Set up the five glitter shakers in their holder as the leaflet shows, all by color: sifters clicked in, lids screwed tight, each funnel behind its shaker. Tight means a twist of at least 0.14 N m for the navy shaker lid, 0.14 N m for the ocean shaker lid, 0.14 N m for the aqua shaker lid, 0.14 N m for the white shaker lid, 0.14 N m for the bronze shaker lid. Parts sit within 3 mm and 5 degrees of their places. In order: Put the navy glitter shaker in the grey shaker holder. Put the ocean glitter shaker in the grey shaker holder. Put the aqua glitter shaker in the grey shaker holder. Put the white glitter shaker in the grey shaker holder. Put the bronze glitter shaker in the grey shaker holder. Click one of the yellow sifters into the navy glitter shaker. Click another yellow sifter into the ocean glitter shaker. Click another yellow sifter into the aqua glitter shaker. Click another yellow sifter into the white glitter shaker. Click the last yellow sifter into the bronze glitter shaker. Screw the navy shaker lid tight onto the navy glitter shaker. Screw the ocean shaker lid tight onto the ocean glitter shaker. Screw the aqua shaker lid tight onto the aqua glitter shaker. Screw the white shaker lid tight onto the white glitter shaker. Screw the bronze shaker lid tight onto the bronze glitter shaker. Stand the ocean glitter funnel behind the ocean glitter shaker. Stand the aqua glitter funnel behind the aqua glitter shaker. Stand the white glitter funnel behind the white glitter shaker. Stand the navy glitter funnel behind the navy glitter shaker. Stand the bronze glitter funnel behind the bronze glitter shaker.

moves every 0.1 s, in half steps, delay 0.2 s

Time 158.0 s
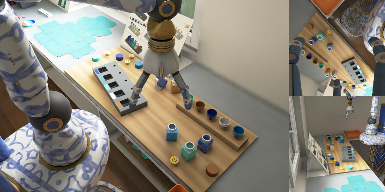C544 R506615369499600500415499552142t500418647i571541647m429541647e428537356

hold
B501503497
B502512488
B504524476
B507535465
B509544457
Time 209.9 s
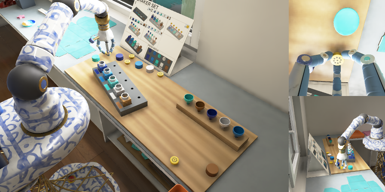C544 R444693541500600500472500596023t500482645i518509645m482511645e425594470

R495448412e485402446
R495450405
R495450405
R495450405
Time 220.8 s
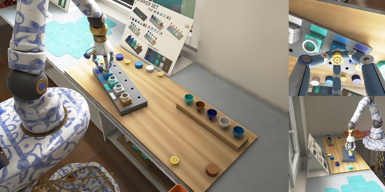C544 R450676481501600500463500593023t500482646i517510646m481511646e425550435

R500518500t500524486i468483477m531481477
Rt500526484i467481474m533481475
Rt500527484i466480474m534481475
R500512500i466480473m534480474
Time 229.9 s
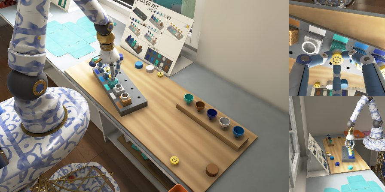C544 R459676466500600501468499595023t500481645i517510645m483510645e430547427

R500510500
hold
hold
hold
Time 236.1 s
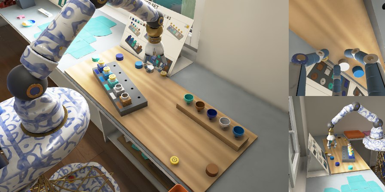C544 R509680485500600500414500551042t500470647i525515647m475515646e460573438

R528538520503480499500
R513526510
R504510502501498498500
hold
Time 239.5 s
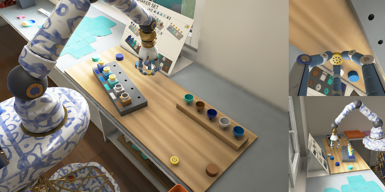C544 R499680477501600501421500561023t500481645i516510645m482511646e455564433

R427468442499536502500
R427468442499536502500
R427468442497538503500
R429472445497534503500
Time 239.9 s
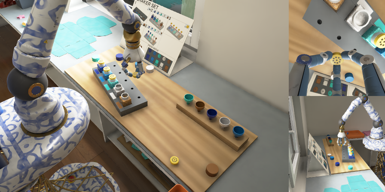C544 R483673464501600501441500580023t500481645i516510645m482510646e441551426

R445492456499524502500
R465512470499512502500
R484514487
hold
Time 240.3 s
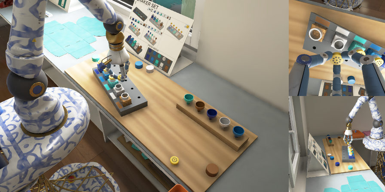C544 R469669453501600501461499592023t500481645i516510645m482510646e430543417

R498500499
hold
R500502500
R497512501501500498500
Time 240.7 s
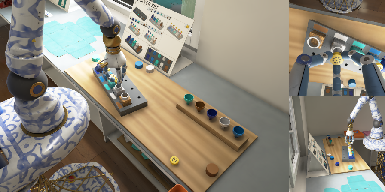C544 R466670451500600500463500593023t500481645i516510645m482510646e430543417

R496522500502500494500
R496520500m535481473
R498514499
R501514498
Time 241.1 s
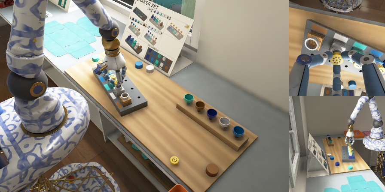C544 R466674451502600501463500593023t500481645i516510645m482510646e430544418

R500516500
R500516500
R500518500
R500516500
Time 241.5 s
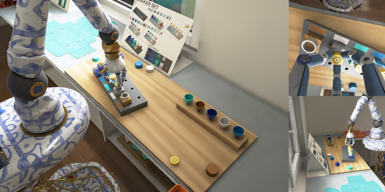C544 R466677451502600501463500593023t500481645i516510645m482511646e432545420

R500518500i467481474m533480474
R498516499
R498514499
R498508499
R498500499
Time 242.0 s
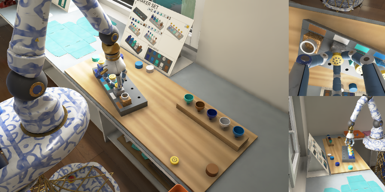C544 R466678451503600502463499593023t500481645i516510645m482511645e433546421

R500494500
R500488500
R500488500
hold
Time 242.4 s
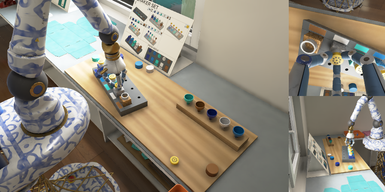C544 R466677451502600501463500593023t500481645i516510645m482510645e432546421

hold
hold
R500504500
R500510500
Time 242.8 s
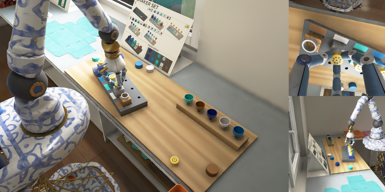C544 R466676451502600501463500593023t500481645i516510645m482510645e432545420

hold
hold
hold
Rt500514494i482489490m519489490
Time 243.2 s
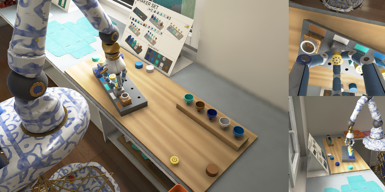C544 R466677451502600501463500593023t500481645i516510645m482510645e433546421

R500498500t500501500i499500500m501500500
R500496500t500499500i501500500m499500500
R500494500t500499499i501501499m499501499
R501476498499500502500t500499499i501500499m499500499
R506462491498500506500t500498499i501501499m499501499
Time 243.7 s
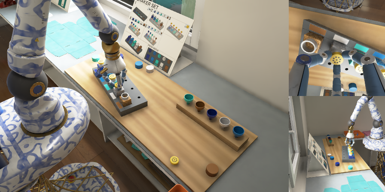C544 R466677451502600501463500593028t500479646i518511646m480512646e432545420

R523470464t500492501i507504501m494503501
R546488435499502502500t500492501i508504501m494504501
R556504417t500493501
R557512413498502499500i504502501
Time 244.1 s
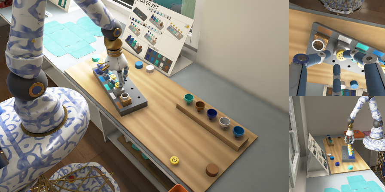C544 R469671446500600501463499593036t500474645i521513645m477513646e431543416

R557514413t500498501
R558514411498502499500
R558514411
R560514412498502499500
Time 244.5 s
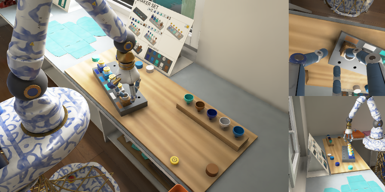C544 R481673427500600500464499593046t500469646i526515646m473515646e437544410

R557512413e539514479
R557512413499502497500
R557514413
R558514411498502499500
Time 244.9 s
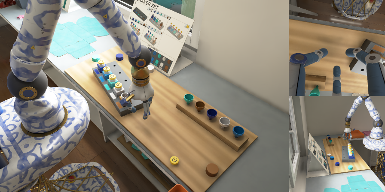C544 R494676408499600500465499594046t500469647i527515647m473515646e446547404

R557514413
R557514413498502499500
R557514413
R557514413501502498500
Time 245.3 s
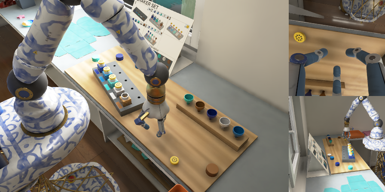C544 R506679390499600500466499594046t500469647i527515647m473515646e456552396

R556514415
R552516420499502497500e537536468
R535528445
R517536474
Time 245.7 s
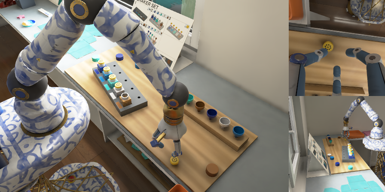C544 R518683371499600501467499594046t500469647i527515647m473515646e465559387

R506524491
R501508498
hold
hold
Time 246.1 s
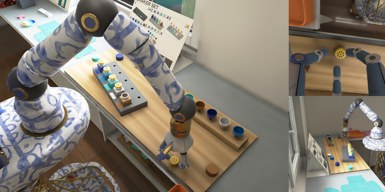C544 R522688365500600500468500595046t500469647i527515647m473515646e470565383

R496510509
R491522518
R492530514
R498530506
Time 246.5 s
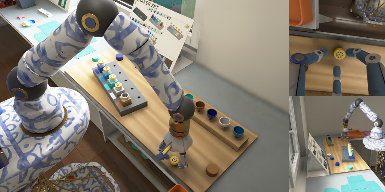C544 R521690366500600500468500595046t500469647i527515647m473515646e471565383

R500518500
hold
hold
R500500500
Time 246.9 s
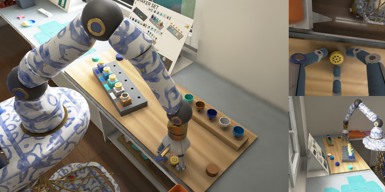C544 R521695368500600500468500595046t500469647i527515647m473516646e473568384

hold
Rt500506500i495497500m504498500
Rt500512500i490494500m509495500
Rt500512500i490494500m509494500
Rt500504499i496498499m503498499
Rt500513494i484491491m516491492
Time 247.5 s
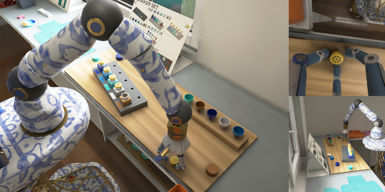C544 R521695368500600500468500595037t500474647i523513647m477514646e473568383

Rt500523487i472484480m528484481
Rt500529482i466480473m535480474
Rt500528484i467481475
R496488505t500527484
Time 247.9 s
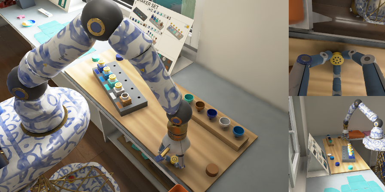C544 R521695368500600500468500595024t500481646i517510645m482511645e473568384

R490470513m533480475
R478460532
R461460558
R447466576499500502500
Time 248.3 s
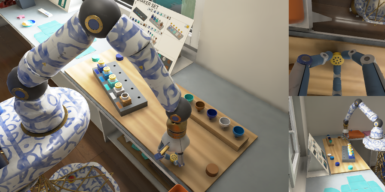C544 R520692369500600500468500595023t500481645i517509645m482511645e471565384

R443468582
R442470584
R443470587
R443470587
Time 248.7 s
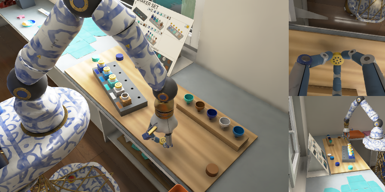C544 R510684384501600499468501595023t500481645i517509645m482511645e462556393

R441472586
R442472584
R442470584i466483475m533479475
R442470584
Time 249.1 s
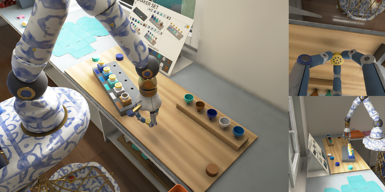C544 R497678402501600499468501595023t500481645i517509645m482511645e450548402

R442470584
R444472585
R444474583
R452488571
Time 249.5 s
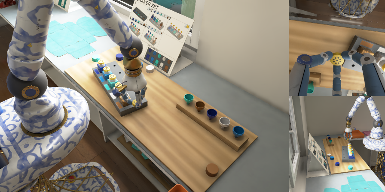C544 R485671420501600499468501595023t500481645i517510645m482511645e438543407

R467508549504500502500
R482516527
R494510510
hold
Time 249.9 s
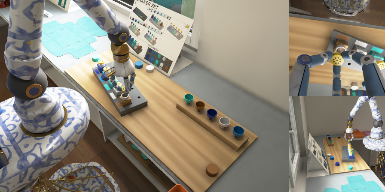C544 R475669435501600499468501595023t500481645i516510645m482511645e432542410

hold
hold
hold
R498514499499500497500
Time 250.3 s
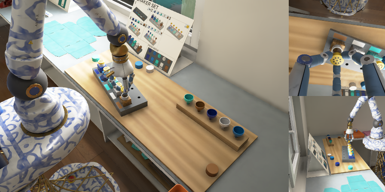C544 R474670436500600500468500595023t500481645i516510645m482510645e432542411

R496526498500500494500
R498524499i467482476m534480474
R499516497
R501514498
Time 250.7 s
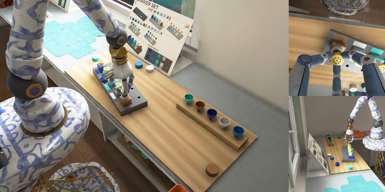C544 R474673436502600500468500595023t500481645i516510645m481510645e434543412

R500514500
R500516500
R500518500
R500516500
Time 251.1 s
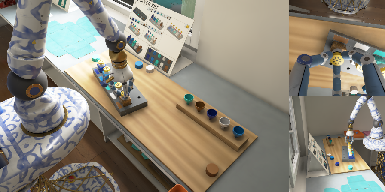C544 R474677436503600501468500595023t500481645i516510645m482511645e436544414

R500518500i467481475m534481475
hold
hold
R500508500
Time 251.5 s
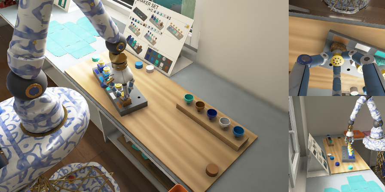C544 R474678436503600501468500595023t500482645i516510645m482511645e437545415

R500500500e493500508
R500494500e488498504
R500488500e488496497
Re493494495
hold
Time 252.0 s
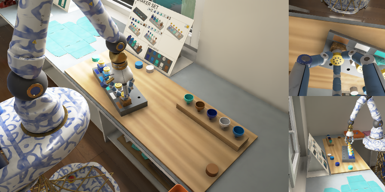C544 R474677436503600501468500595023t500482645i517510645m482511645e436545415

hold
hold
R500504500
R500508500
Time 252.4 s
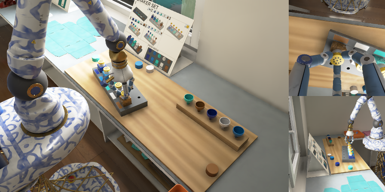C544 R474676436503600501468500595023t500482645i517510645m482511645e435544415

R500506500
hold
hold
Rt500514493i481489489m518489490
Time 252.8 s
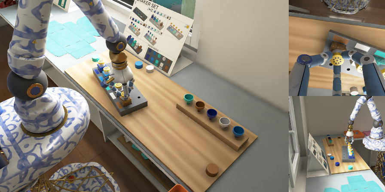C544 R474677436503600500468500595023t500482645i517510645m482511645e436545415

R500498500t500499500i499500500m501500500
R500496500i501500500m499500500
R500492500t500499500i501501500m499501500
R499474502499500502500t500499499i501501499
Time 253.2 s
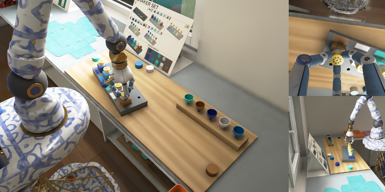C544 R474677436503600501468500595026t500480645i518510646m481512646e436545415

R497456512498498506500t500498499i501501499m499501499
R494456547500488506500t500490500i508505500m493504500
R490470582498478504500t500488502i510506502m491505501
R486488602499470502500
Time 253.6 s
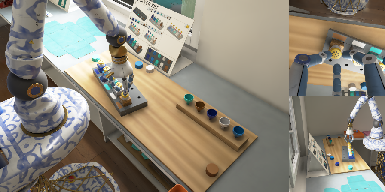C544 R473671438501600500466500594030t500478645i519511645m479512645e432543413

R483504610500466500500t500495501i505503501
R485512611502464501500
R484514612502464501500m499500500
R484516612503464499500i501500500m499500500
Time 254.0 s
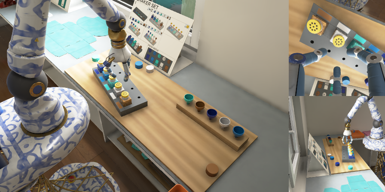C544 R471669460500600499446501584051t500467647i529517647m471517646e432545420

R482516612503462499500
R483516610503462499500
R485514611502464501500
R485514611502464501500
